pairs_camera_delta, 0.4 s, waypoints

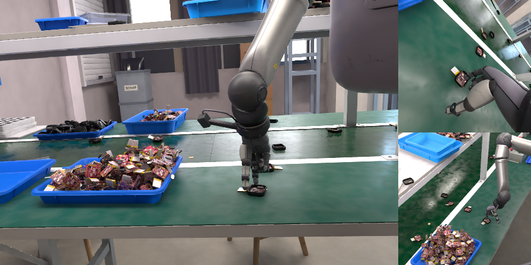R 109 103 655, -3 100 0, 41 2 91, 49, tips 12 -3 104, 13 82 105, 5 36 62, -8 34 55. Camera 291, -7 -97 -22

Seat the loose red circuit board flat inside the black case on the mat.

position x=+0 y=+6 z=+1 rotation rx=-0.2 ry=+0.1 rz=+0.0 grip=+1 thumb thumb_x=+0 thumb_y=+1 thumb_z=+0 index index_x=+0 index_y=+1 index_z=+0 middle middle_x=+0 middle_y=+0 middle_z=+0 ring ring_x=+0 ring_y=+0 ring_z=-1
